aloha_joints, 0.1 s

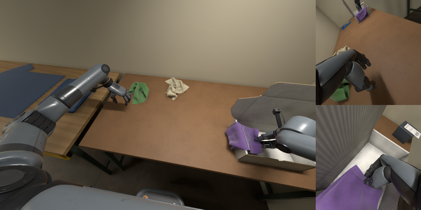R joints 25 104 -61 121 59 -52 136, 455 -466 63, 18 38 -91, 8 -93 -37, 0, tips 16 38 124, 24 52 125, 6 53 124, -13 48 121. L joints 38 55 -31 77 95 -82 -70, 588 322 79, -2 9 -100, -8 99 9, 50, tips 17 -14 123, 27 -80 125, 6 -80 124, -16 -80 121. Torso joints 712. Base. Head 9 49. Camera 127 11 625, 65 10 -75, 15 -99 0
[0.666, 0.968, -0.541, 1.348, 1.652, -1.432, -1.217, 0.52, 0.017, -0.014, 0.123, 0.027, -0.080, 0.125, 0.006, -0.080, 0.124, -0.016, -0.080, 0.121, 0.436, 1.810, -1.071, 2.108, 1.037, -0.903, 2.372, 0.00, 0.016, 0.038, 0.124, 0.024, 0.052, 0.125, 0.006, 0.053, 0.124, -0.013, 0.048, 0.121, 0.712, 0.000, 0.000, 0.000, 0.151, 0.852]

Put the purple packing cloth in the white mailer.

[0.666, 0.968, -0.541, 1.348, 1.651, -1.432, -1.217, 0.52, 0.017, -0.014, 0.123, 0.026, -0.079, 0.125, 0.006, -0.081, 0.125, -0.016, -0.080, 0.121, 0.423, 1.776, -1.083, 2.061, 0.968, -0.936, 2.395, 0.00, 0.018, 0.055, 0.118, 0.023, 0.042, 0.121, 0.006, 0.049, 0.122, -0.013, 0.048, 0.121, 0.712, 0.000, 0.000, 0.000, 0.151, 0.852]
